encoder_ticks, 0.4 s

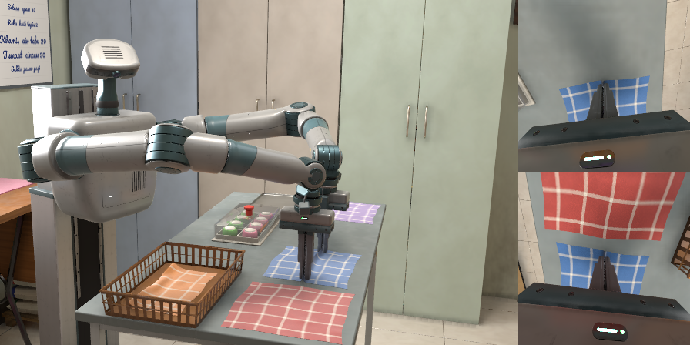R joints 102 -1 -113 62 -68 75 -50, 701 59 14, 0 1 -100, -96 -28 0, 2. L joints 103 41 -110 96 -81 77 -22, 642 257 14, 0 -2 -100, 96 28 0, 2. Torso joints 558. Base. Camera 1389 -1148 569, -56 80 -21, 82 57 2
3203,2041,762,2748,1274,2905,1485,2,3223,2518,798,3135,1130,2924,1797,2,558,0,0,2048

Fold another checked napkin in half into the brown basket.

3225,2045,776,2749,1286,2928,1483,3,3246,2519,810,3133,1149,2951,1793,3,558,0,0,2048
